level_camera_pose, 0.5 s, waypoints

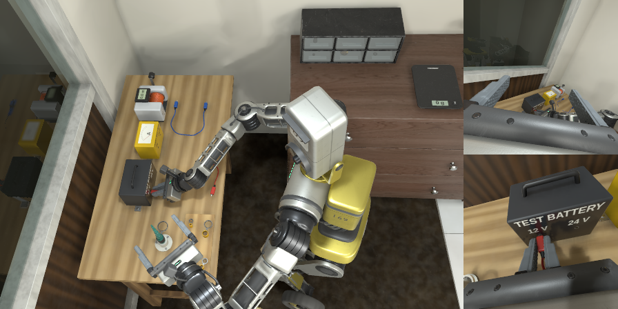R -403 1448 673, -81 59 6, 7 0 100, 13. L -277 1049 364, -63 7 77, 77 -10 63, 110. Base. Camera 1503, -7 87 49, 100 8 0
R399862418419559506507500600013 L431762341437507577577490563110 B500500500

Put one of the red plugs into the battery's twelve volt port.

R396862418418557506507500600000 L430762341437507577577490563110
